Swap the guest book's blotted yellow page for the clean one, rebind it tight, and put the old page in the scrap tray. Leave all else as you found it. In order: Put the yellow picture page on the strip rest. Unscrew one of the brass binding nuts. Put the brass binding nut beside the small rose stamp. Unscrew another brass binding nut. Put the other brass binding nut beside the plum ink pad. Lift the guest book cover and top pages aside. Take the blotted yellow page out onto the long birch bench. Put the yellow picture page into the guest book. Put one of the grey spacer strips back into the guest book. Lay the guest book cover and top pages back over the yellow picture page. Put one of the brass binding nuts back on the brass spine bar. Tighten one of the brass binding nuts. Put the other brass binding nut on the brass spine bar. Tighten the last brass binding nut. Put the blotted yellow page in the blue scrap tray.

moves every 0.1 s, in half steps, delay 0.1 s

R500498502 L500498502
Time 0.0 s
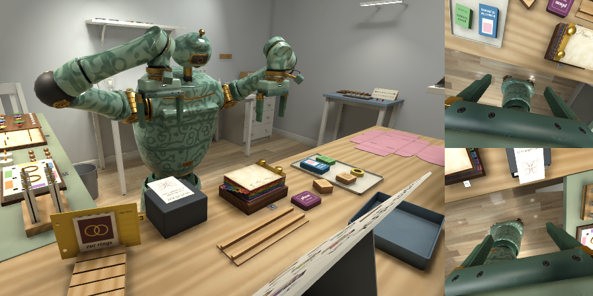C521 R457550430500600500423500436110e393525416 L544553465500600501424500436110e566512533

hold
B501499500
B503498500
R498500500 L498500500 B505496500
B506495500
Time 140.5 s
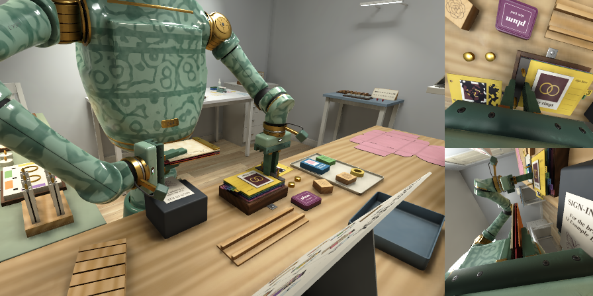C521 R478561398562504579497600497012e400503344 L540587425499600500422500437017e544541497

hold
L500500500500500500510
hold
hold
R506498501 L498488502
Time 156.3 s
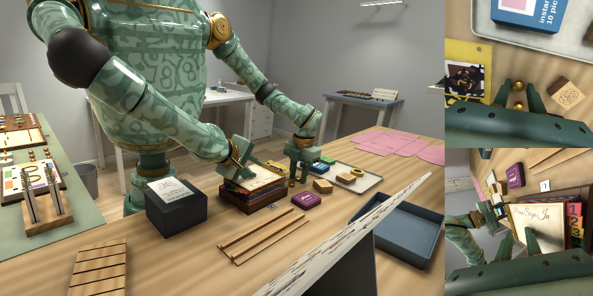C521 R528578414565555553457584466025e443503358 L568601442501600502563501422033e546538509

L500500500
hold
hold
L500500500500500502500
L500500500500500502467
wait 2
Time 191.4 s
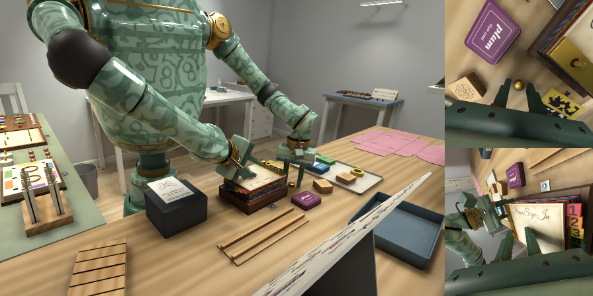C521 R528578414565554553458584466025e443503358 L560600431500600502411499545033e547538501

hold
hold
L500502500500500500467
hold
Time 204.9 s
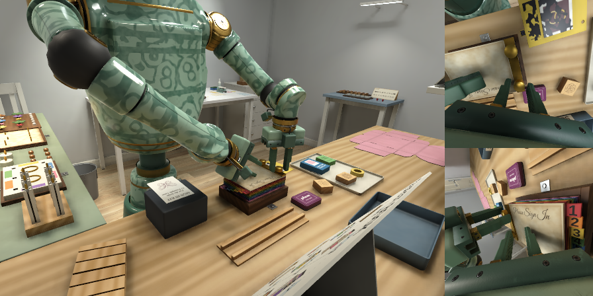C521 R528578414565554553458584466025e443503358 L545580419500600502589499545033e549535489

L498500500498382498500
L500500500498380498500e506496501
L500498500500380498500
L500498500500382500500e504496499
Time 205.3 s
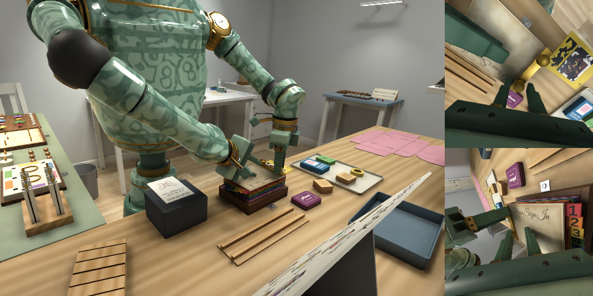C521 R528578414565554553458584466025e443503358 L545580419500600501531499595033e550535490

L500500500498382500500
L500500500498380498500
L500498500500382498500e504496499
L500498500500382500500
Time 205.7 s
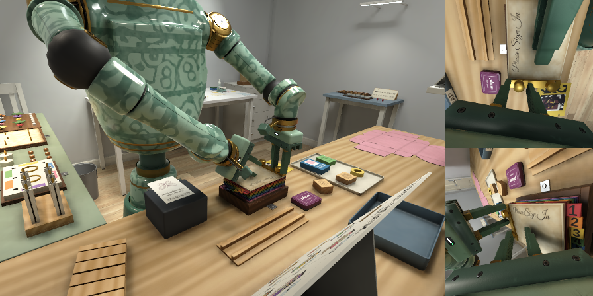C521 R528578414565554553458584466025e443503358 L545580419501600501436499577033e552533490

L500500502500382500500
L500500502500382498500e504496501
L500500500498380498500
L500500500498380500500
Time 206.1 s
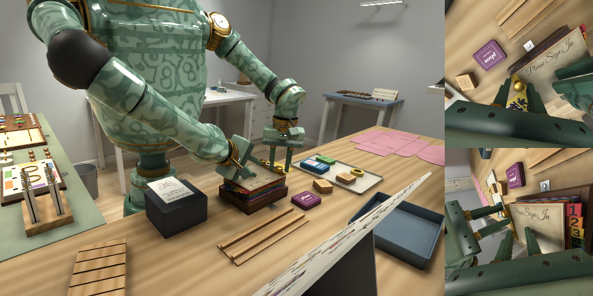C521 R528578414565555553458584466025e443503358 L545580419500600502400500499033e553532490

L500498500498382500500e502494500
L500498500500382498500
L500500500500380498500
L500500500498382500500e504498501
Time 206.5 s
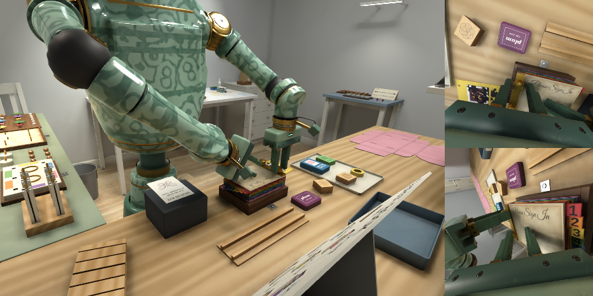C521 R528578414565554553458584466025e443503358 L545580419501600502439502421033e554530489

L500500500498382500500
L500500502498390500500
L500498500500430500500
hold
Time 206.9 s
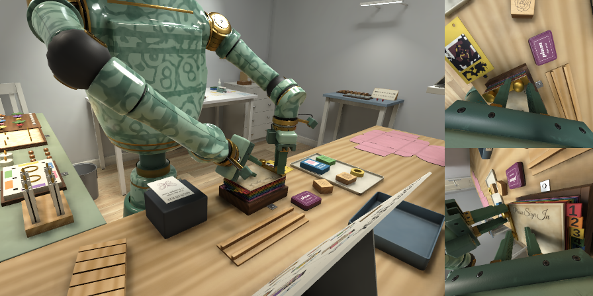C521 R528578414565554553458584466025e443503358 L545580419500600501516501401033e555529490

L498500500
hold
hold
hold
L500500500500512500467
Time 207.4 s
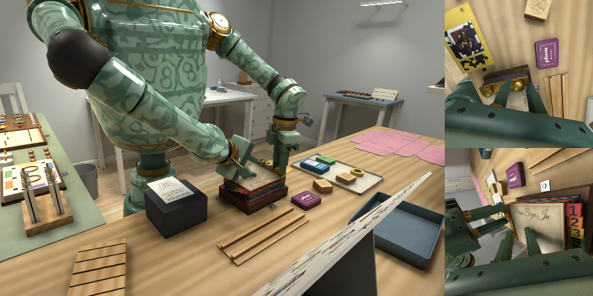C521 R528578414565554553458584466025e443503358 L545580419500600502521502402033e555529490

L500500500500528500500
L500500500500564500500e494508501
L500500500500600500500
L500500500500616500500
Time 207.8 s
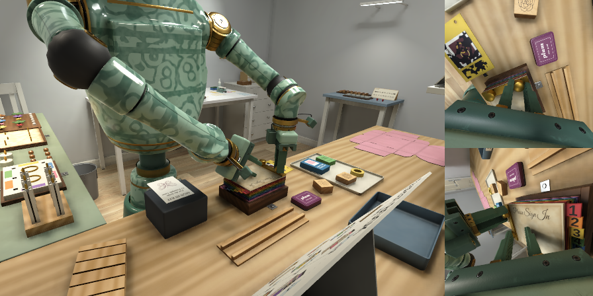C521 R528578414565555553458584466025e443503358 L545580419500600501485501401021e554530490

L500500500502618502500e494506499
L500500500502620502500
L500498500500620502500
L500498500500618500500e494508499
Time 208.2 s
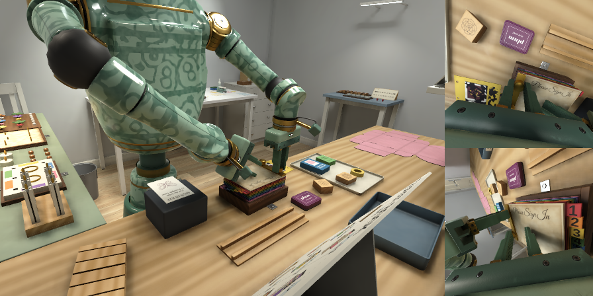C521 R528578414565555553458584466025e443503358 L545580419500600501414501450021e553531490

L500498500502618500500
L500498498502620502500
L500498498502620502500e494506499
L500498498500618502500
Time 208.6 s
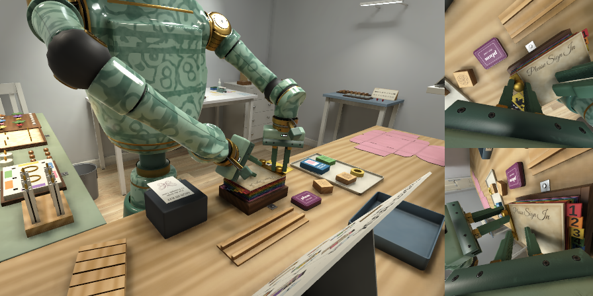C521 R528578414565555553458584466025e443503358 L545580419500600502407499536021e552533490

L500498500500618502500
L500498500500618500500e494508499
L500498500500618500500
L500498500502620502500
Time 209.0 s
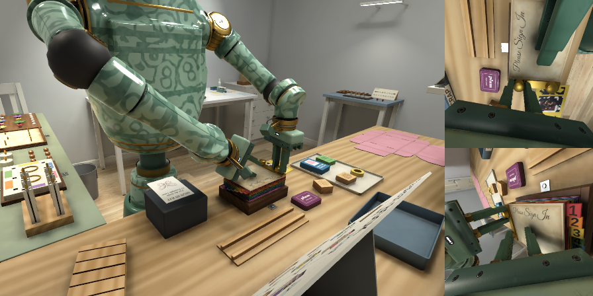C521 R528578414565555553458584466025e443503358 L545580419500600501470499595021e551534490

L500498500502620502500e494506497
L500498500502618500500
L500498500500618500500
L500498500500620502500e494506499
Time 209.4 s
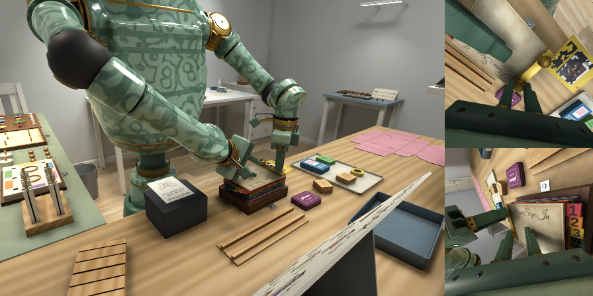C521 R528578414565554553458584466025e443503358 L545580419500600502556499583021e550535490

L500498500502620502500
L500498500502618502500
L500498500500618502500e492506499
L500498500500618502500
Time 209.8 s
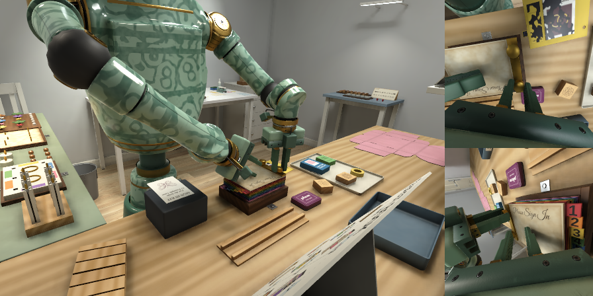C521 R528578414565554553458584466025e443503358 L545580419500600502600500508021e548536489

L500498500500610500500
L500498500500570500500
L500498500500526502500
hold
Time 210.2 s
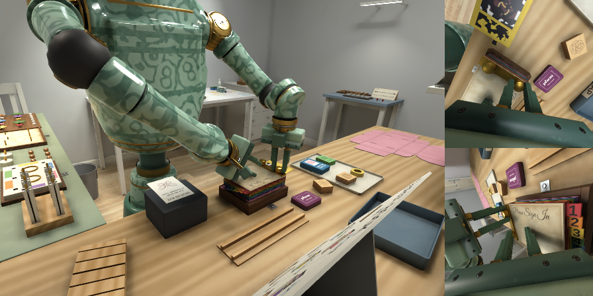C521 R528578414565555553458584466025e443503358 L545580419500600501585500447021e548537490

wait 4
L500496500
hold
hold
L500496500500488500512
L500496500500470498500e498502498
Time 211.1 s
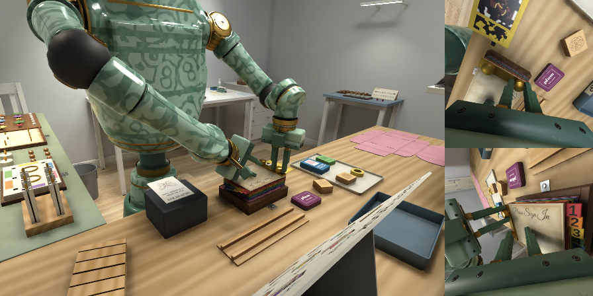C521 R528578414565555553458584466025e443503358 L545580419500600501585501447026e548537490

L500500502500434498500
L500502500500400500500
L500500500500386500500e506494499
L500500502500382500500
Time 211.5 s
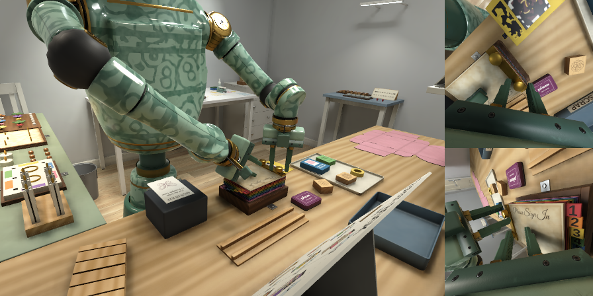C521 R528578414565554553458584466025e443503358 L545580419500600501600500501033e549536489

L500500502498380498500e504496503
L500498500498380498500
L498498500500382498500
L500500500500382500500e504496499
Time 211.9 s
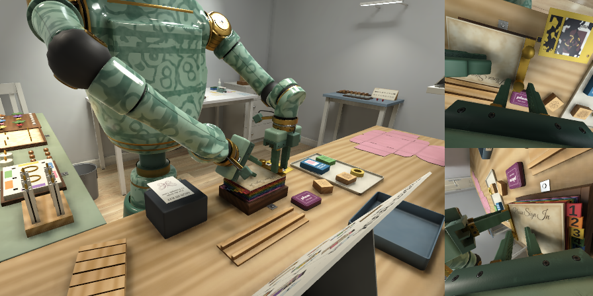C521 R528578414565554553458584466025e443503358 L545580419500600501561499579033e550534490

L500500500498380500500
L500500500498382498500
L500498500500382498500e504494499
L500500502500382500500
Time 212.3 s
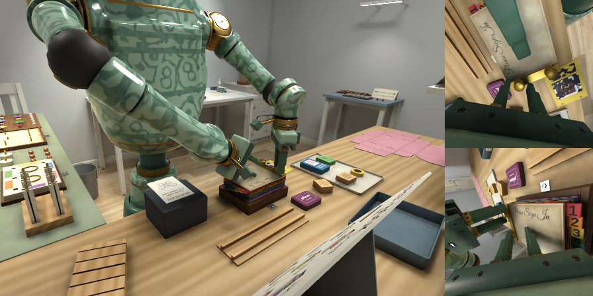C521 R528578414565554553458584466025e443503358 L545580419501600501477499597033e551533490

L500500500500380500500
L500498500500380498500e504496499
L500500500498382498500
L498500500498382500500
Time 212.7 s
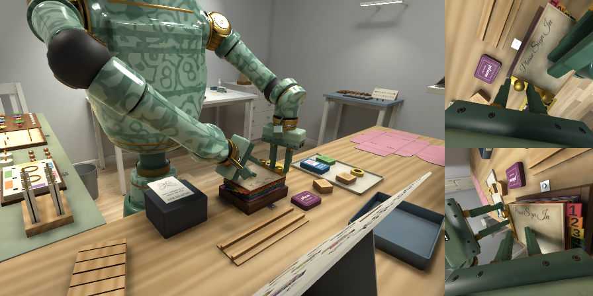C521 R528578414565554553458584466025e443503358 L545580419500600502409500542033e552532490

L500498500498380500500
L500498500500380500500e502496498
L500500500500382500500
L500500502500382498500
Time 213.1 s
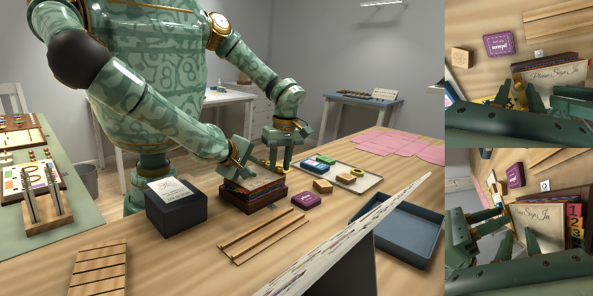C521 R528578414565554553458584466025e443503358 L545580419500600501406501465033e553531490

L500500502500380498500e504496501
L500500500498382500500
L500500500498382500500
L500498500500390498500
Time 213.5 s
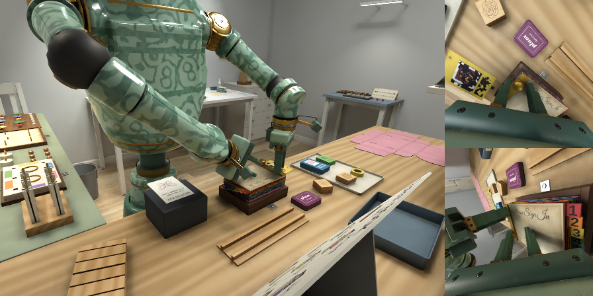C521 R528578414565554553458584466025e443503358 L545580419500600501479501402033e554529490

L500498500500432498500
L500500500500474500500
Le496506501
hold
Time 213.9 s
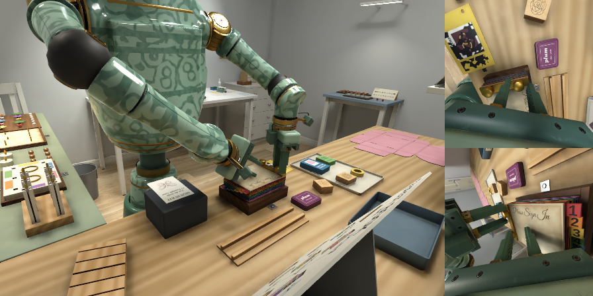C521 R528578414565554553458584466025e443503358 L545580419500600502522502402033e555529490

hold
hold
hold
L498500502
hold
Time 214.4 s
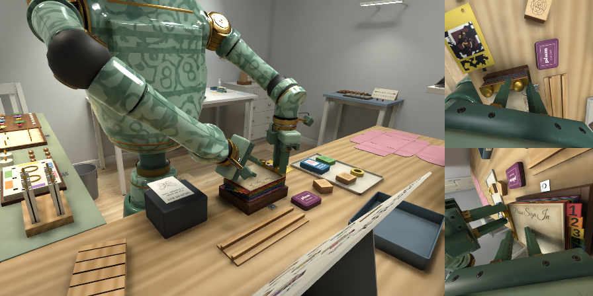C521 R528578414565554553458584466025e443503358 L545580419500600502521502402033e555529490

hold
L500500500
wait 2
L500500500500512500467
L500500500500530500500
L500500500500566500500
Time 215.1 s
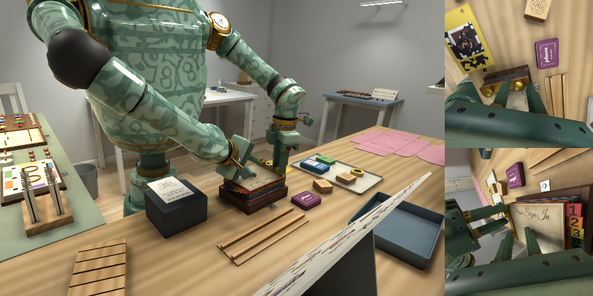C521 R528578414565554553458584466025e443503358 L545580419500600502515502401021e554529490

L500500500500600502500
L500500500500616502500e494508501
L500500500502618502500
L500500500502618500500
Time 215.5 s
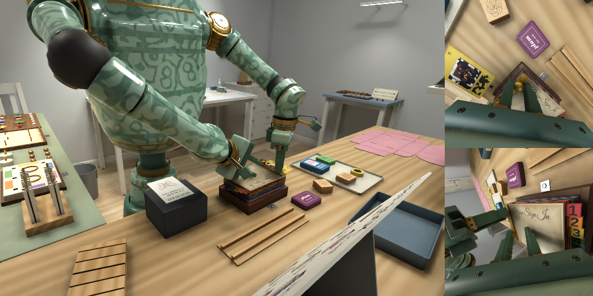C521 R528578414565554553458584466025e443503358 L545580419500600501444501417021e554530490

L500500500500618500500e494508501
L500500500500620502500
L500500500502620502500
L500500500502618500500e494508499
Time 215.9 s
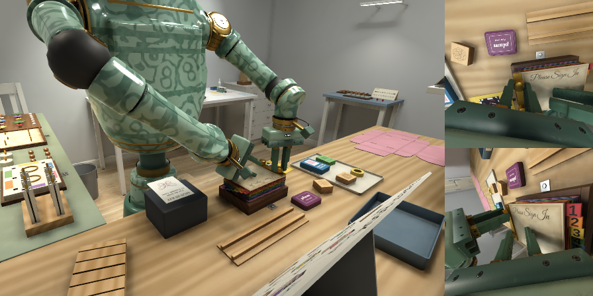C521 R528578414565554553458584466025e443503358 L545580419500600501400500492021e553531490

L500498500500618500500
L500498500502620502500
L500498500502620502500e494506499
L500498500502618502500
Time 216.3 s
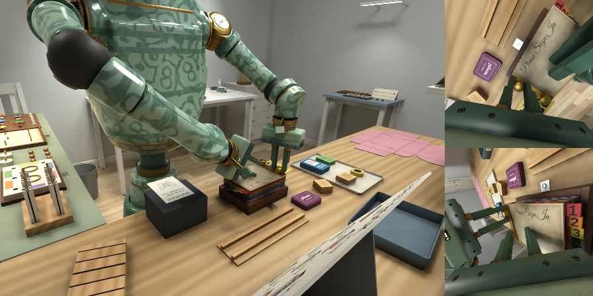C521 R528578414565554553458584466025e443503358 L545580419500600502432499573021e552533490

L500498500500618502500
L500498500500620502500e494508499
L500498500500620500500
L500498500500618500500
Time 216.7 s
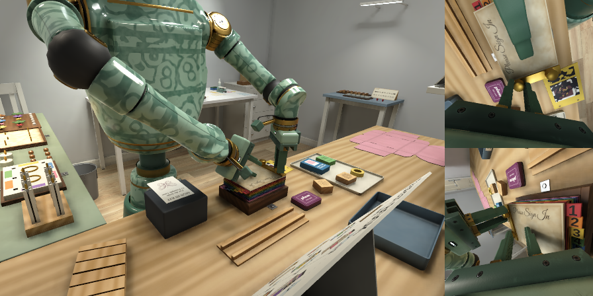C521 R528578414565554553458584466025e443503358 L545580419500600501515499599021e550534490

L500498500502618500500e494506499
L500498500502620500500
L500498500502620502500
L500498500502618502500e494506499
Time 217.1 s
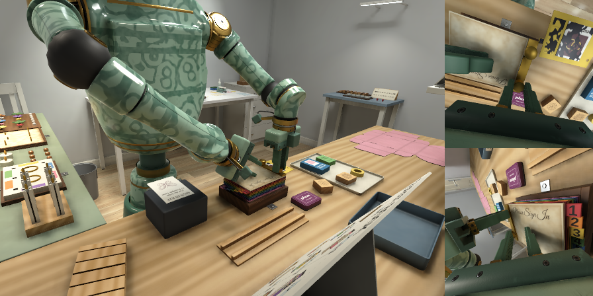C521 R528578414565554553458584466025e443503358 L545580419500600502586499550021e550535490

L500498500500618502500
L500498500500620502500
L500498500500612502500
L500498500500568500500e494506499
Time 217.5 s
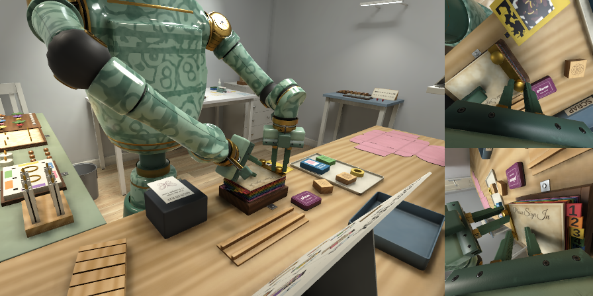C521 R528578414565554553458584466025e443503358 L545580419500600501593500464021e549536490

L500498500500524500500
hold
hold
hold
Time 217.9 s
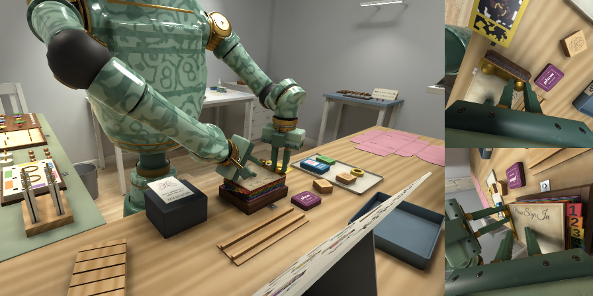C521 R528578414565554553458584466025e443503358 L545580419500600501584501446021e548537490

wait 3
L500496500
hold
hold
L500496500500488500512
L500496500500470500500
L500500500500436500500
L500502500500400500500e504496501
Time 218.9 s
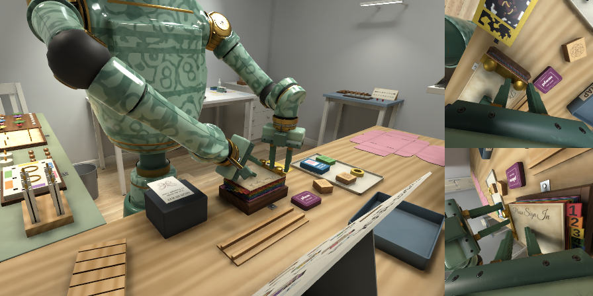C521 R528578414565554553458584466025e443503358 L545580419500600501595500470033e549536489

L500500502500384498500
L500500502500382498500
L500500500498382498500e504496501
L498500500498382500500
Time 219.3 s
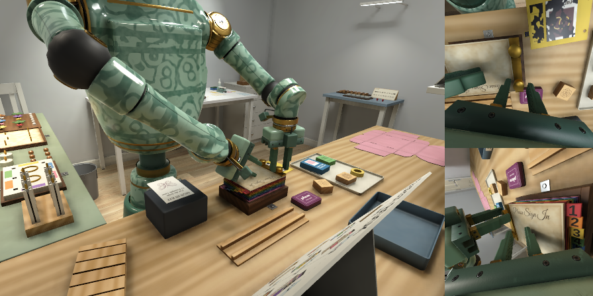C521 R528578414565554553458584466025e443503358 L545580419500600501584499554033e550535490

L498498500498380500500e502496500
L500498500500380498500
L500500500500382498500
L500500502500382500500e504496501
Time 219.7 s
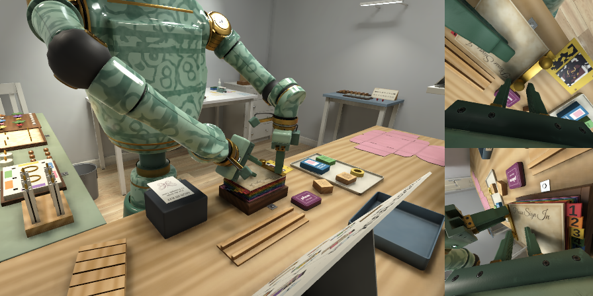C521 R528578414565554553458584466025e443503358 L545580419500600502510498599033e551533489

L502500502498380500500
L500500500498380498500
L500498500500382498500e504496499
L500498500500382500500
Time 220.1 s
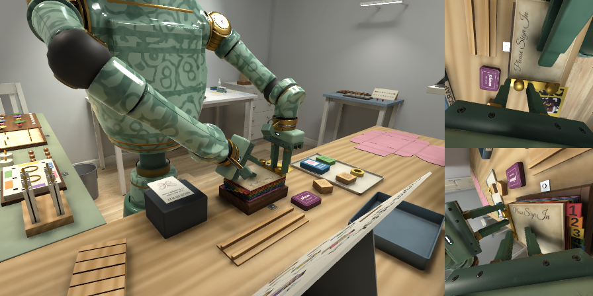C521 R528578414565554553458584466025e443503358 L545580419501600501436499577033e552533490

L498500500500380500500
L500500500500380498500e504494499
L500500500498382498500
L500500500498382500500
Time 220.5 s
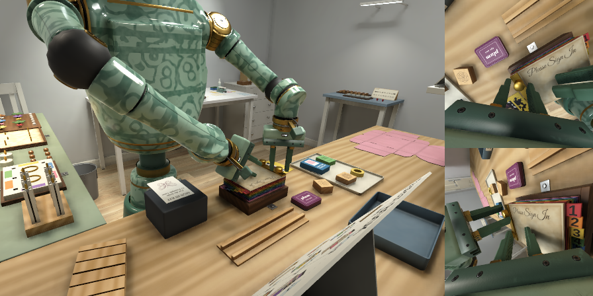C521 R528578414565554553458584466025e443503358 L545580419500600502401501487033e553531490

L500498500498382500500e504496501
L500498500500382498500
L498500502500382498500
L500500502498380500500e504496503
